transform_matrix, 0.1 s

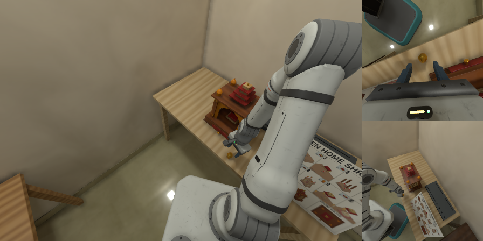R 386 -22 94, 0 0 -100, 77 64 0, 56. Base. Camera -6 169 819, 57 15 -81, 26 -97 0
matrix: -0.639 0.769 0.003 0.386 0.769 0.639 -0.002 -0.022 -0.003 0.001 -1.000 0.094; gripper: 0.056
base: 0.000 0.000 0.000

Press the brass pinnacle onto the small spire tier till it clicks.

matrix: -0.645 0.765 0.002 0.387 0.765 0.645 0.005 -0.023 0.003 0.005 -1.000 0.065
